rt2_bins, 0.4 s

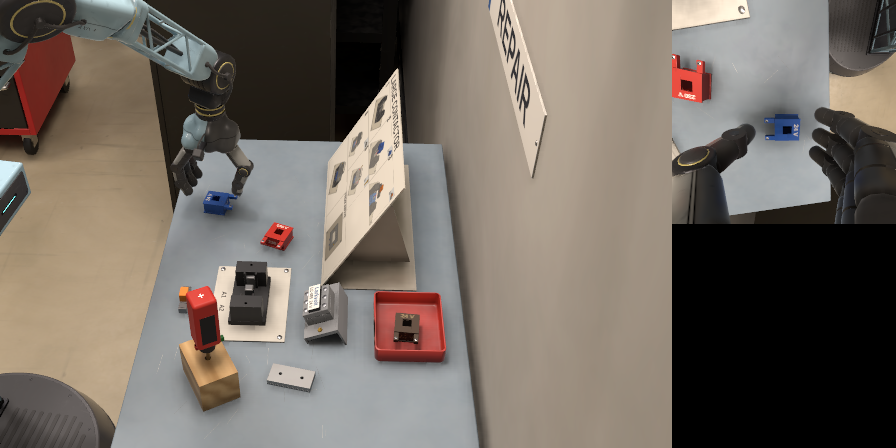R 528 354 93, -4 -1 -100, -100 6 4, 77, tips 0 -51 176, 30 48 178, 0 49 178, -30 49 178. Base. Camera 998 -977 1186, -11 75 -66, 99 16 1

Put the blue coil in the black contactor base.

0 120 139 110 129 128 136 126 128 128 128 128 128 128 128 128 128 128 128 128 128 128 128
